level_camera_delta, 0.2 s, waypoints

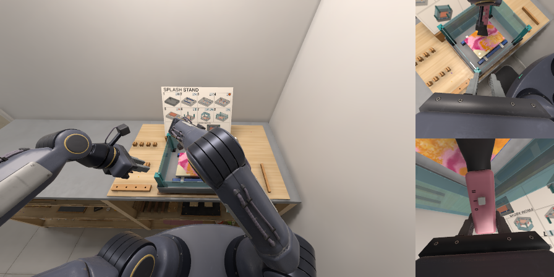R -3 536 511, 49 73 48, -68 -1 73, 44. L -230 428 264, 34 88 33, 70 0 -72, 26. Base. Head 0 47. Camera 730, 0 73 68, 100 0 0

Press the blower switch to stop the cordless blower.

R499500498500500500490 L500500500 B500500500
